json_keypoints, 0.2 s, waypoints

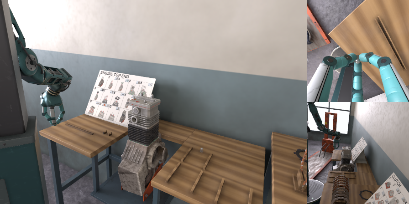R 434 -154 59, 0 -1 -100, -57 -82 1, 8, tips 0 -12 151, 10 6 152, -10 6 152. Base. Camera -575 -157 485, 83 -46 -32, -47 -88 4
{"arm": {"points": [434.4, -152.6, 179.1, 441.7, -143.1, 58.9, 426.0, -165.6, 59.3], "thumb": [0.0, -12.4, 151.5], "index": [10.2, 5.9, 151.5], "middle": [-10.3, 6.0, 151.6]}, "base": [0.0, 0.0, 0.000]}

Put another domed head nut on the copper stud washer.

{"arm": {"points": [416.8, -144.0, 178.9, 418.9, -136.0, 58.7, 412.7, -155.0, 59.0], "thumb": [0.0, -6.3, 148.7], "index": [1.0, 0.3, 146.2], "middle": [-1.1, 0.4, 146.3]}}
